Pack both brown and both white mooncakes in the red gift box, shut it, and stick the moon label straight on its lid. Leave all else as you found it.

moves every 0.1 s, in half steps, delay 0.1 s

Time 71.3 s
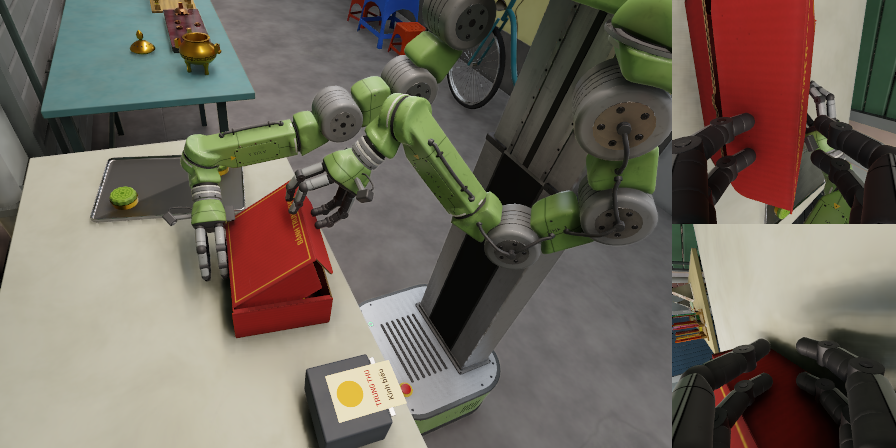C544 R450669385521558421486582556022t518481647i518519647m482519647r482481647e508614456 L495635398436575483428433481053t519534646i518465647m482465647r482535647e594632386

L499558498
L502554499500500500500m500501500
L506536502501500490500
L508518502504500478500i500501499m500502500
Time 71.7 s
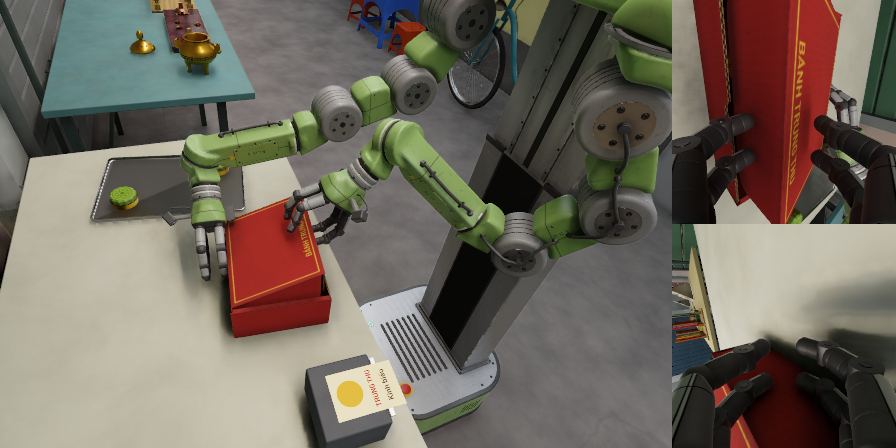C544 R450669385521558421486582556022t518481647i518519647m482519647r482481647e508614456 L494647398436575483428434481053t519534646i518465647m482464647r482535647e598635384

L508506502509500471500
L508504502510500467500
L510504503508500465500
L512512503508500465500i500500501
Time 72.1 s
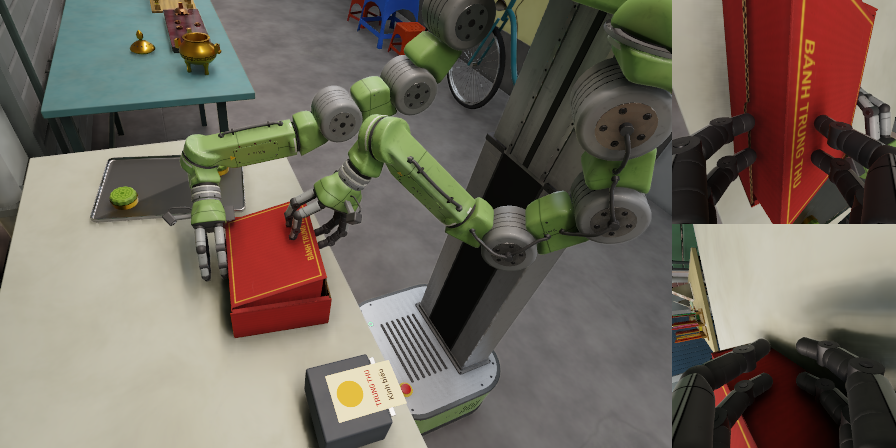C544 R450669385521558421486582556022t518481647i518519647m482519647r482481647e508614456 L496650398452587487416450478053t519535646i518466646m482466647r482535647e591632386

L512526503509500469500m500499500
L510538501507500475500r500498500
L508538502504500487500r500497500
L506530502
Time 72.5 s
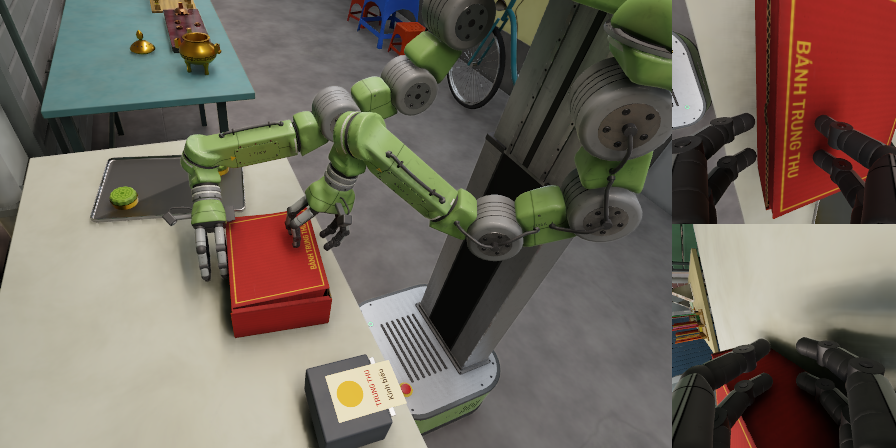C544 R450669385521558421486582556022t518481647i518519647m482519647r482481647e509614456 L498655399473596493407472475053t519535646i518466647m482466647r482537647e583628387

L504516501r500496500
hold
Lr500495500
hold
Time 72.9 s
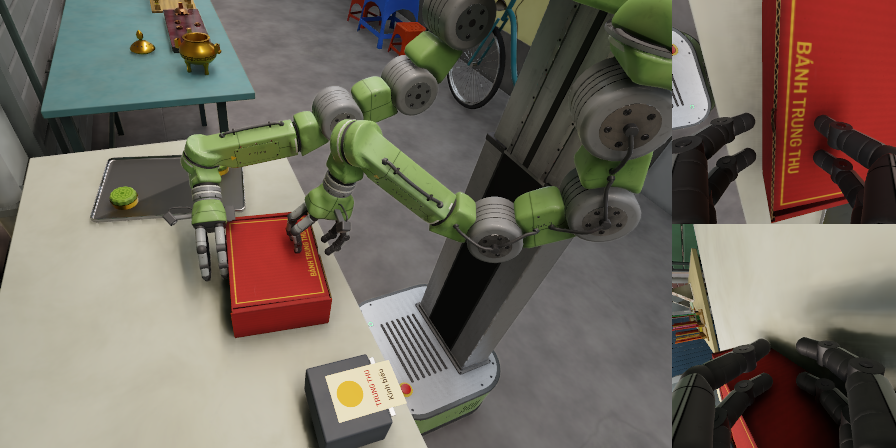C544 R450669384521558421486582556022t518481647i518519647m482519647r482481647e508614456 L499658399474596493407473475053t519534646i518466647m482465647r482537647e584629387

Lr500494500
hold
R500498500 L502504501r500494500
R492490498 L502490501r500493500
R486476498 L502472499
R483448509 L501452490497500510500r500499500
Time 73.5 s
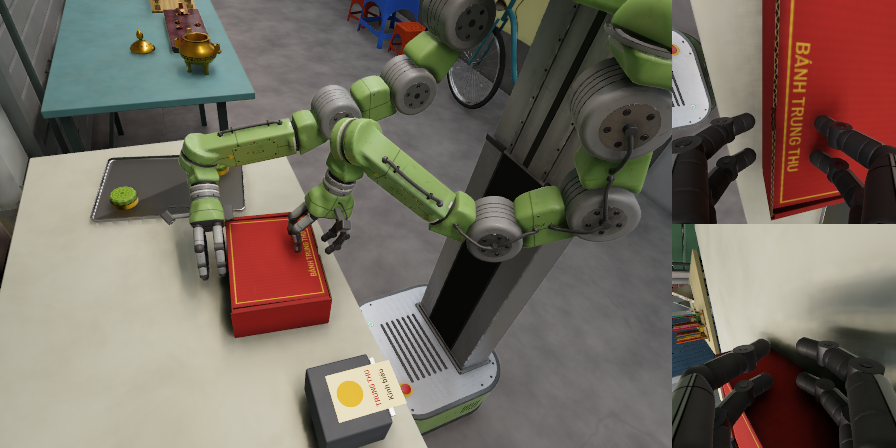C544 R449667384521558421486582556022t518481647i518519647m482519647r482481647e508613456 L499656399474596493407474475053t519534646i518466647m482465647r482532647e583629387

R481426523 L499444481493500523500r500503500
R477420541504500501500 L499456475490500533500
R473428557510500503500 L498472472489498536500
R464448571517500505500 L498482470489498538500
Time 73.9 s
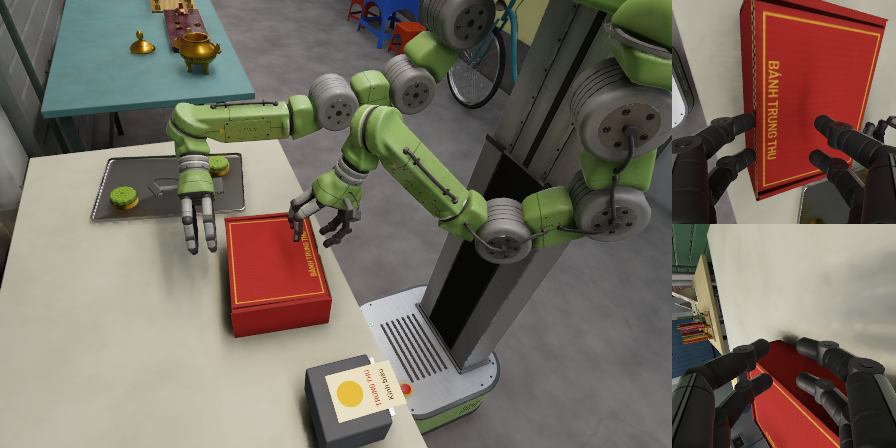C544 R444652391520560422485580558022t518481647i518519647m482519647r482481647e506608458 L498646395458590489413456477053t519534646i518466647m482465647r482533647e587629386

R457466581525500506500 L496484470489498538500r500501500
R454474584527500506500 L496486470489500536500
R454478584527500506500 L498486472489500536500
R456480583525502506500e470464516 L498488479491500531500e534510491
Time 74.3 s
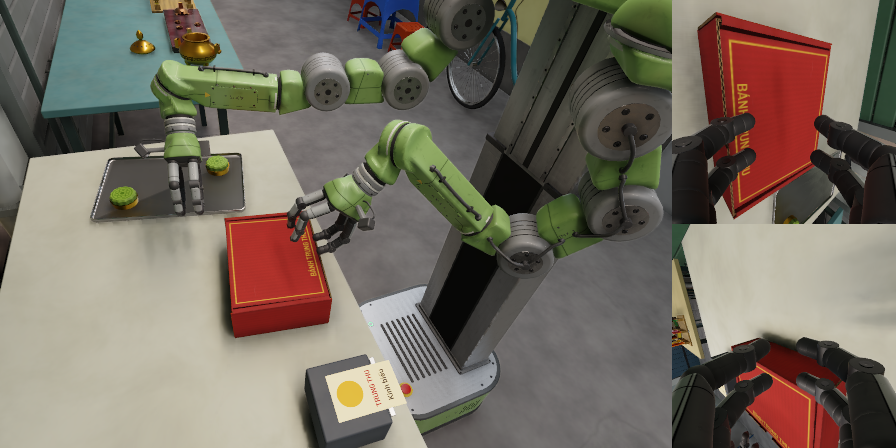C544 R435645406517571432483570569022t518481647i518519647m482519647r482481647e501599462 L496642389437576482427435480053t519534646i518466647m482465647r482534647e600635383

R461480576525502507500 L500492485493500523500e538506491
R471486556519500506500 L502496492498500514500
R481490534512500503500
R493498517506500502500 L501502498
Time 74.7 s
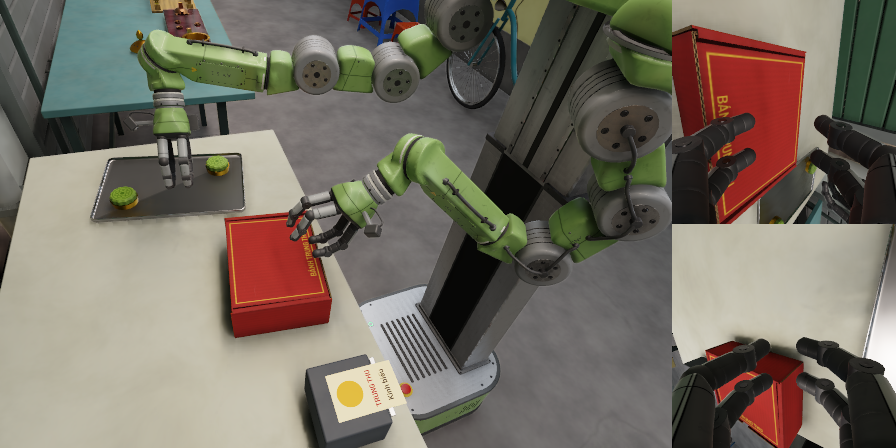C544 R426641423513583445481556581022t518481647i518519647m482519647r482481647e495591466 L496639385425563479439422483053t519534646i518466647m482465647r482534647e608637381

hold
R502500499502500501500
hold
R502500499
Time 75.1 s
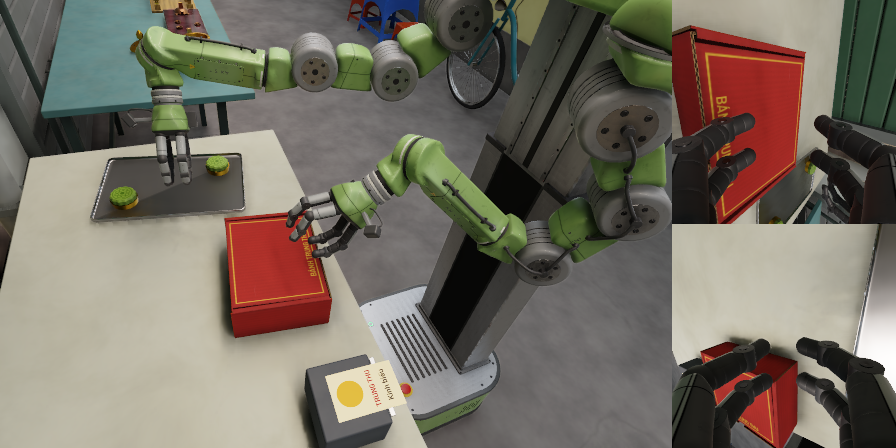C544 R425641425513584447480554582022t518481647i518519647m482519647r482481647e494590466 L495639385425563479439422483053t519534646i518466647m482465647r482534647e608637381

hold
L502502499
R502500499 L502504499
hold
hold
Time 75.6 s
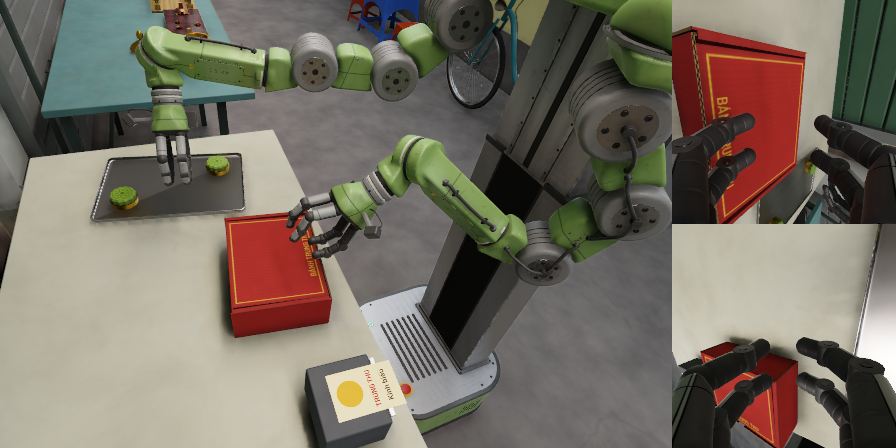C544 R425641424513584447480554582022t518481647i518519647m482519647r482481647e494590466 L496640385425563479439422483053t519534646i518466647m482465647r482534647e608637381

hold
B499502500
B495510501
B489521501
B483533502
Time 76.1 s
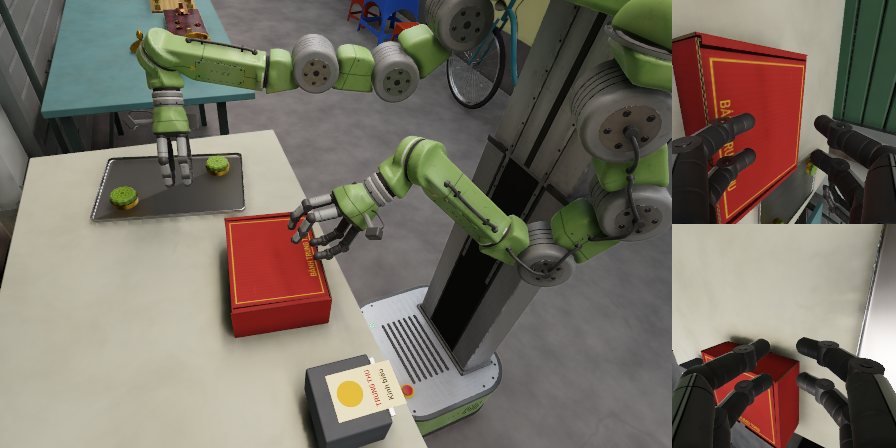C544 R427641423513584447481555582022t518481647i518519647m482519647r482481647e495590465 L497640383426563479439423483053t519534646i518466647m482465647r482534647e610637380

B478542502
B475549503
B472553503
B471556503
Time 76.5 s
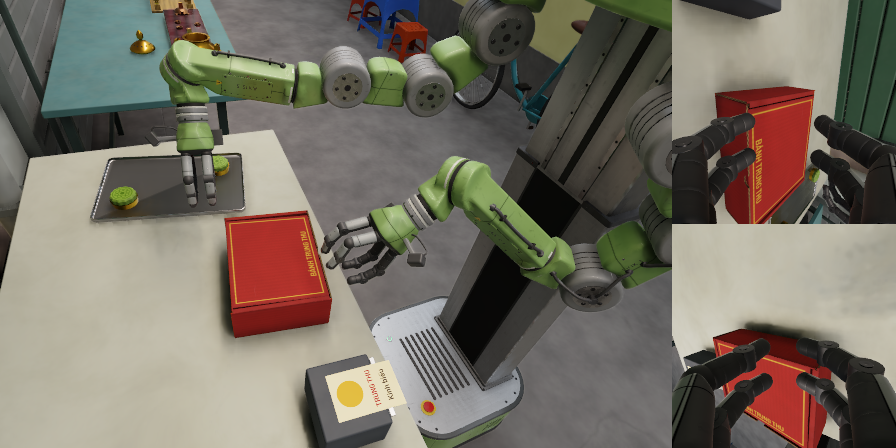C544 R444640407513584447480554582022t518481647i518519647m482519647r482481647e510590451 L515640368425563478440422483053t519534646i518466647m482465647r482534647e625637367

B471557503
B472555503
B473551503
B477545503
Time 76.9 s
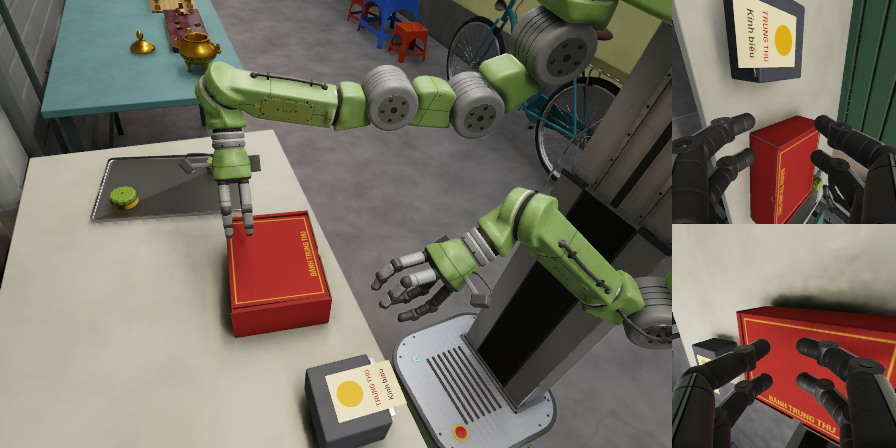C544 R466641388514584448479554581022t518481647i518519647m482519647r482481647e531590433 L536640350426563478440422482053t519534646i518466647m482465647r482534647e647637350

B481536502
B486526501
B492516501
hold
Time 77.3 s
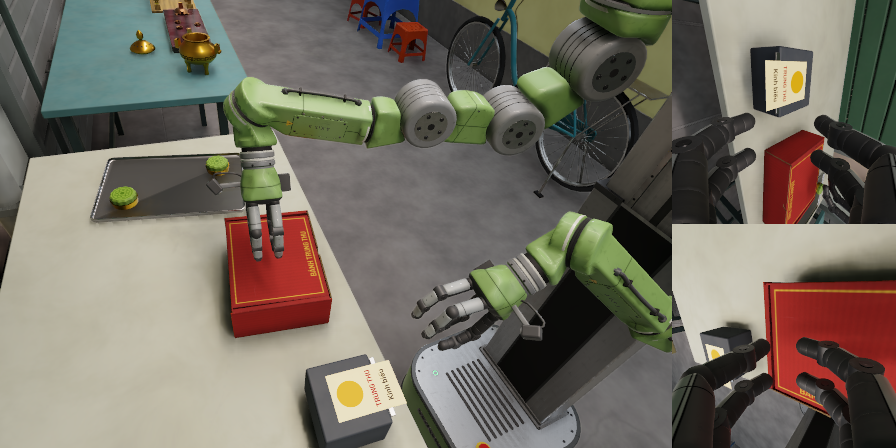C544 R479640377514584448478554581022t518481647i518519647m482519647r482481647e545590421 L550640339426563478440422482053t519534646i518466647m482465647r482534647e661637339

hold
hold
hold
hold
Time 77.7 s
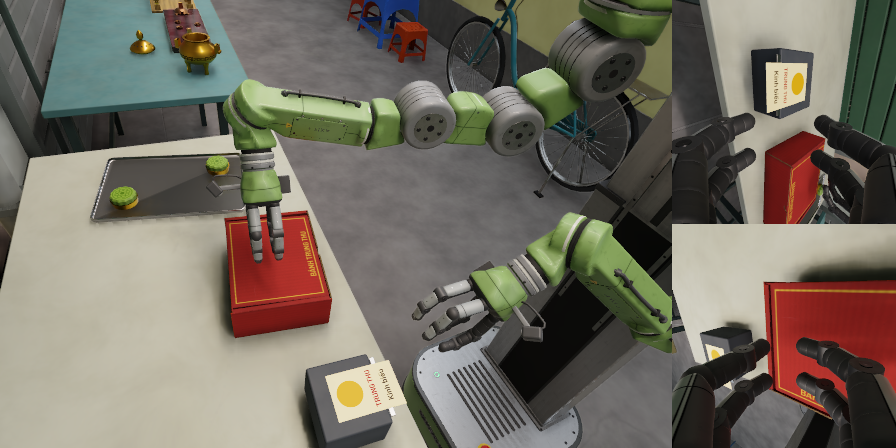C544 R478641377514584448479554581022t518481647i518519647m482519647r482481647e546590419 L549640339426563477440422482053t519534646i518466647m482465647r482534647e663637337

hold
hold
hold
hold
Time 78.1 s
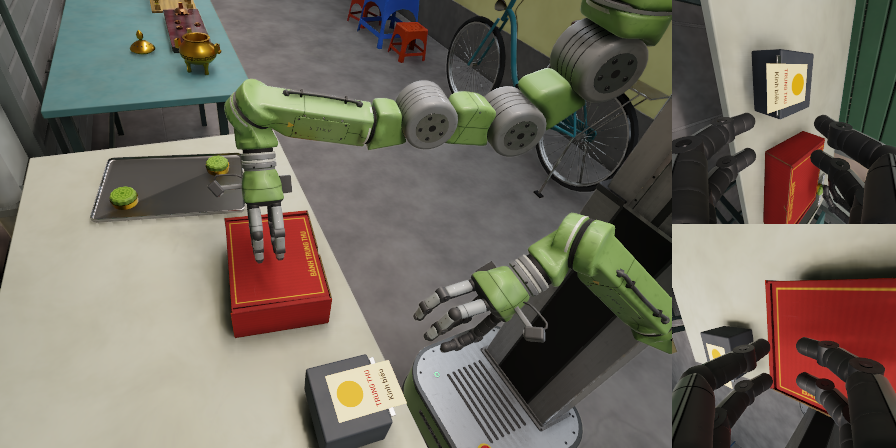C544 R479641376514584448478554581022t518481647i518519647m482519647r482481647e546590419 L550640338426563477440422482053t519534646i518466647m482465647r482534647e663637337

hold
L500514494498500508500t500497500i500504500m500504500r500496500
L498532487494500517500t500491500i500510500m500510500r500491500
L494550479492498525500t500498500i500504499m500504499r500496499
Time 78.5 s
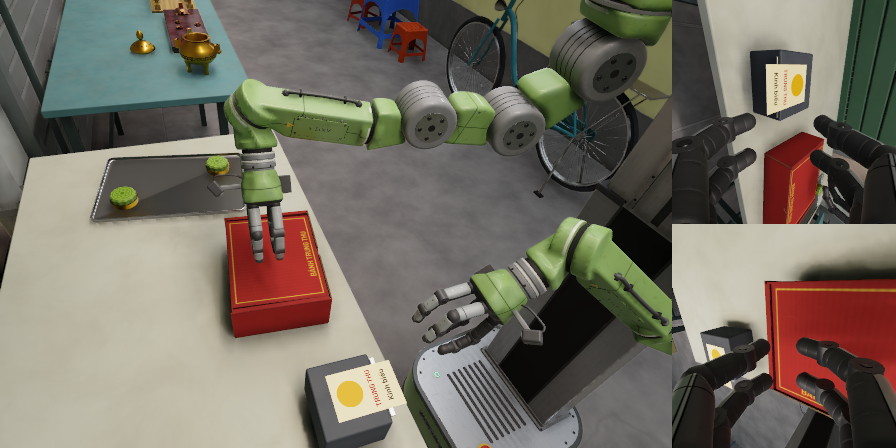C544 R479641376514584448479554581022t518481647i518519647m482519647r482481647e546590419 L549642338424560476443420483049t519533646i518468647m482467647r482533647e664637337

L491560476491498533500t500490498i500515496m500514497r500485497
L492568474490498537500t500497500i500504500m500503500r500497500
L492566474488500536500t500496501i500503501m500503501r500497501
L494556479490500530500t500500501i500500501m500501501r500499501
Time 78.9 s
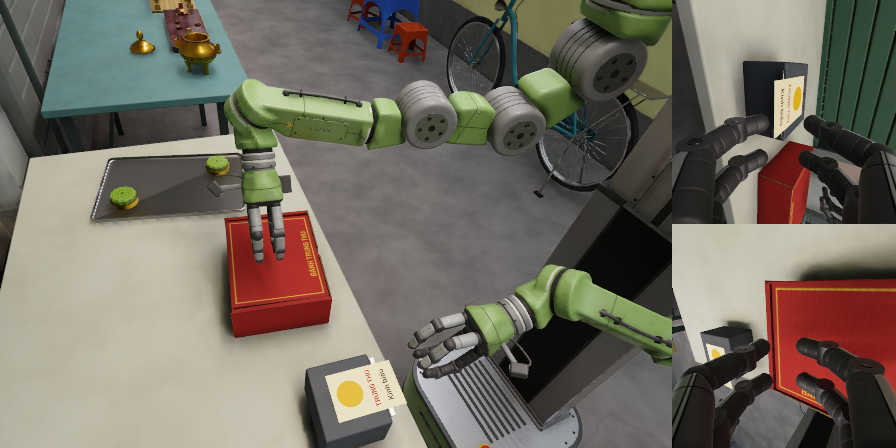C544 R479641376514584448479554581022t518481647i518519647m482519647r482481647e546590419 L547654332412539472463408488031t519525646i518478646m482477646r482523646e675640335

L496540486493500521500t500490497i500515495m500515495r500485495
L498522493496500511500t500498500i500499500m500501500r500499500
Li500497501r500503501
hold
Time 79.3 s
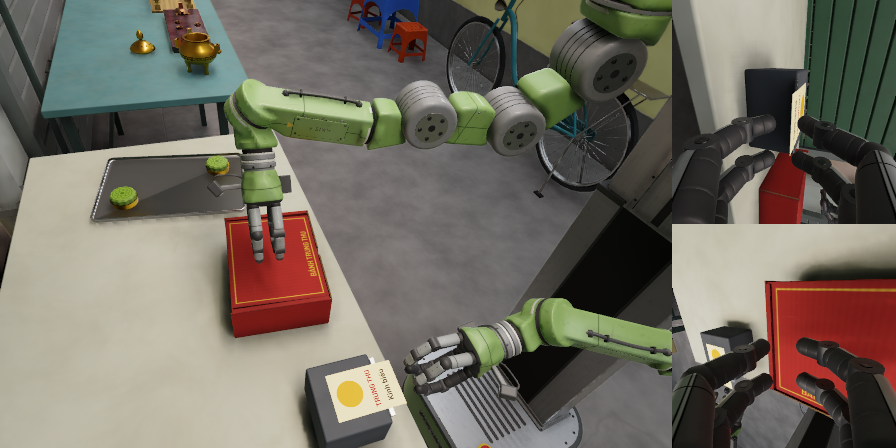C544 R479641376514584448479554581022t518481647i518519647m482519647r482481647e546590419 L545661329408526471475403492022t519520645i518483645m482482645r482517645e679642335

hold
L494500498
L483500494
L470500488
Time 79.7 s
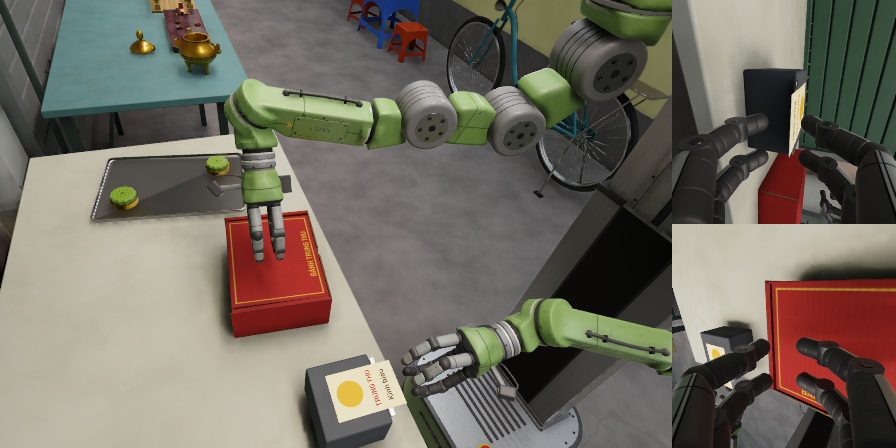C544 R479641376514584448478554581022t518481647i518519647m482519647r482481647e546590419 L544660329408526470475403492029t519522647i518478646m482478646r482522646e678642335

L463502486500502500500
L468502490
L479500493
L490500497
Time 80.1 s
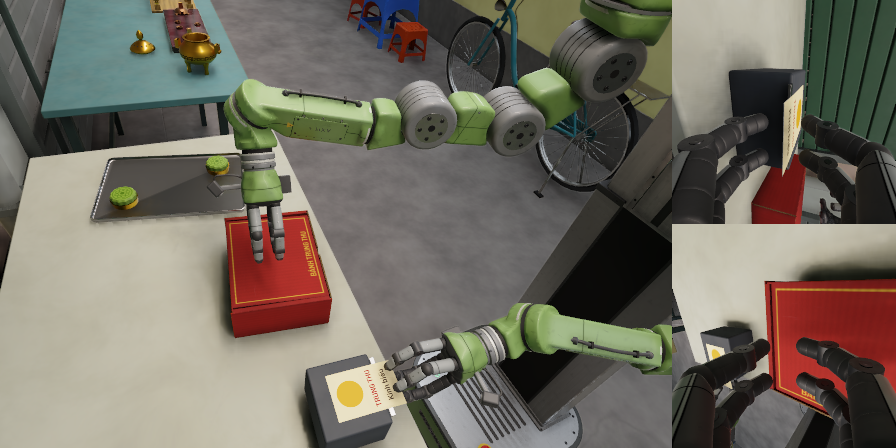C544 R479641376514584448479554581022t518481647i518519647m482519647r482481647e546590419 L537661327408526471475403492029t519522647i518478646m482477646r482523646e672643337

hold
hold
Lt500497500i500502500m500502500r500498500
Lt500495500i500504500m500504500r500496500
Lt500495500i500504500m500504500r500496500
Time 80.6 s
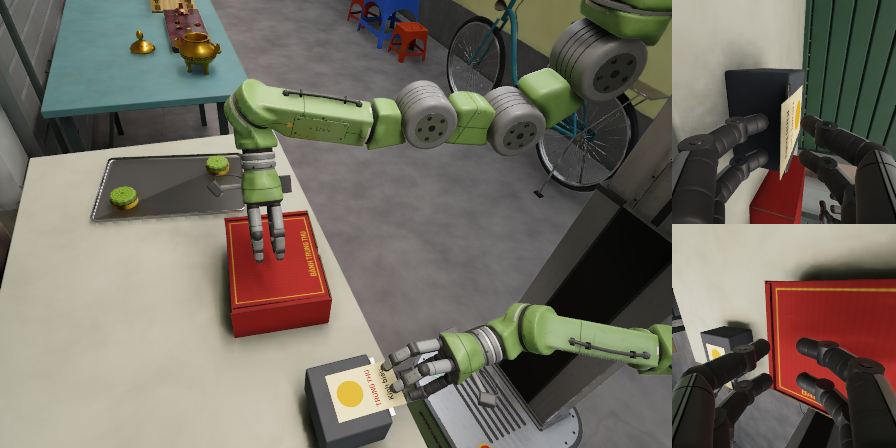C544 R479641376514584448479554581022t518481647i518519647m482519647r482481647e546590419 L536660326408526471475403492027t519521647i518478646m482478646r482522646e671643337

Lt500495500i500504500m500504500r500496500
Lt500495500i500504500m500504500r500496500
Lt500495500i500504500m500504500r500496500
Lt500495500i500504500m500504500r500496500
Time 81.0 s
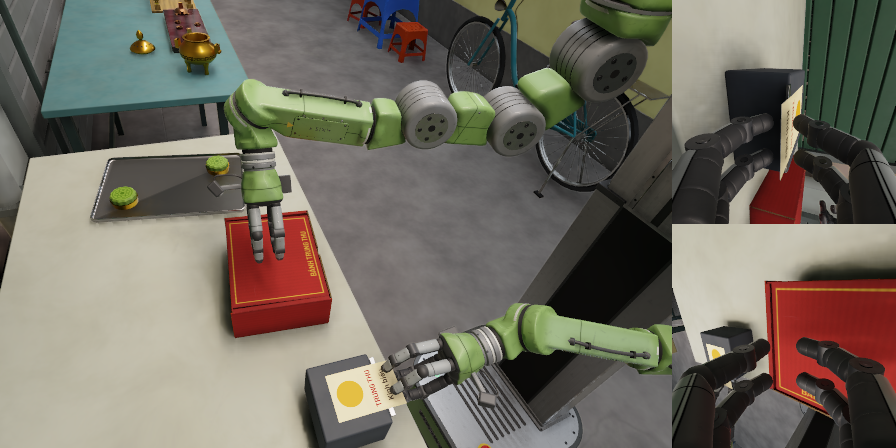C544 R479641376514584448479554581022t518481647i518519647m482519647r482481647e546590419 L536660326408526471475403492015t519514647i518483646m482483646r482517646e671643337

Lt500495500i500504500m500504500r500496500
Lt500495500i500504500m500504500r500496500
Lt500495500i500504500m500504500r500496500
Lt500495500i500504500m500504500r500496500
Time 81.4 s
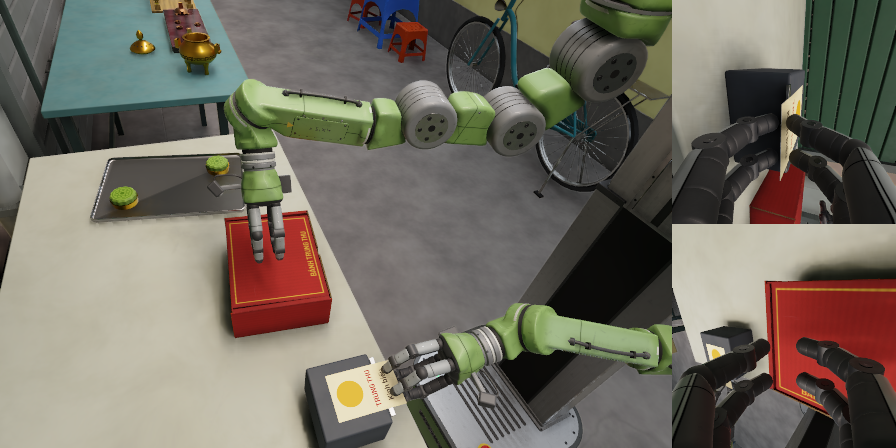C544 R479641376514584448479554581022t518481647i518519647m482519647r482481647e546590419 L536661326408526471475403492006t519509647i518487646m482487646r482513646e671643337

Lt500500499i500505500m500504500r500495500
Lt500501499i500505500m500504500r500495500
Lt500501500i500505500m500505500r500495500
L502500501m500505500r500496500
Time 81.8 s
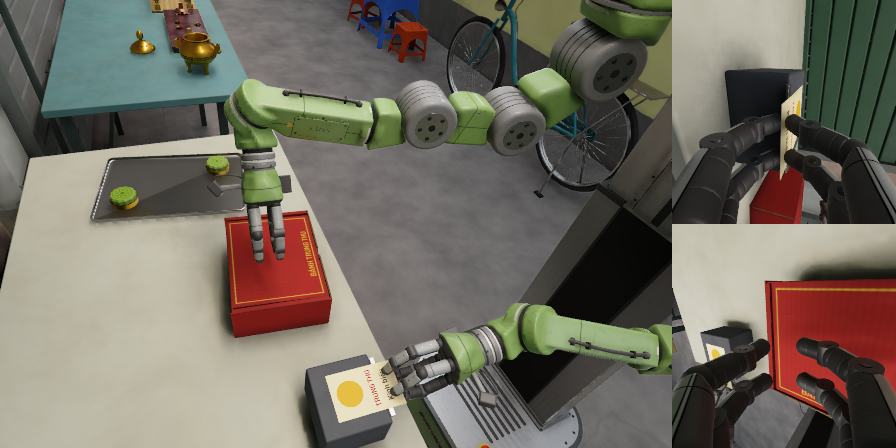C544 R479641376514584448479554581022t518481647i518519647m482519647r482481647e546590419 L536661326408526471475403492000t519508646i518492647m482492646r482508647e671643337

L502488501t500495498i500506497m500506497r500493497
L502474501t500490495i500513493m500512493r500486493
L502462501t500486493i500518490m500517490r500481489
L502452501
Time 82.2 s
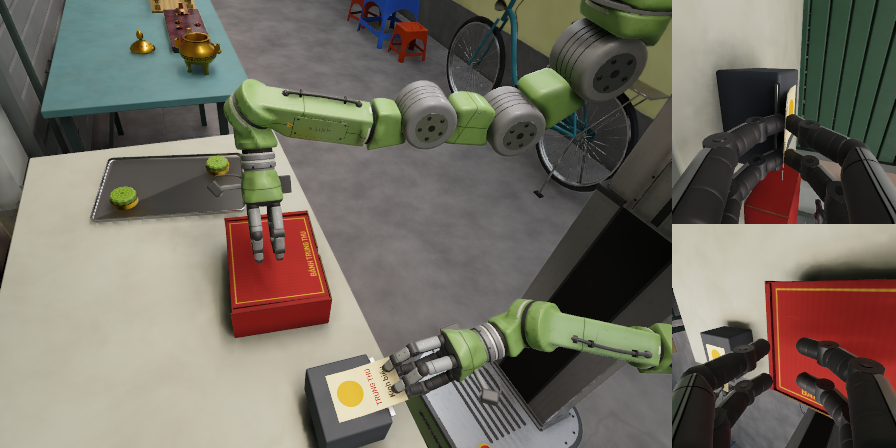C544 R479641376514584448479554581022t518481647i518519647m482519647r482481647e546590419 L536657326408526471475403492000t519507646i518495646m482494646r482506646e671643337

L502444501501500498500
L497440503502500494500
L474446521502500492500
L448454544504502489500
